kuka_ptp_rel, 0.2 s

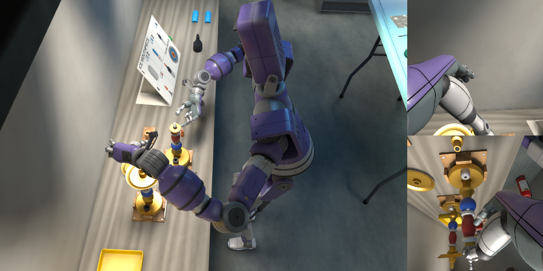R joints 23 62 -35 125 107 -35 153, 374 -75 238, 55 82 17, -34 40 -85, 29, tips 15 17 125, 15 77 126, 6 44 74, -10 40 66. L joints 79 66 -38 100 97 -62 51, 517 230 475, 7 -76 -64, -100 -9 0, 96, tips 15 12 123, 21 -106 124, 4 -106 125, -13 -107 122. Torso joints 513. Base. Camera 241 951 1522, 2 -59 -81, -100 -5 2

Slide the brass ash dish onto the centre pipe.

R: PTP_REL {A1 4.57, A2 1.32, A3 -2.33, A4 0.80, A5 -13.52, A6 -1.11, A7 1.51}
R: GRIP(28.6)
L: PTP_REL {A1 0.00, A2 0.03, A3 0.01, A4 0.08, A5 -0.01, A6 0.01, A7 0.06}
